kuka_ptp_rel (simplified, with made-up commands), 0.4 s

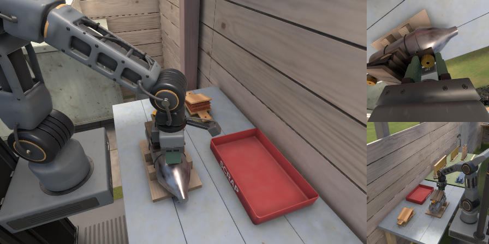R joints 25 2 122 0 57 171, 375 -144 162, 0 0 -100, -27 -96 0, 33. Torso joints 429. Camera 290 -488 564, 24 73 -64, 95 -32 -1

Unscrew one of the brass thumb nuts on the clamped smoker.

GRIP(0.2)
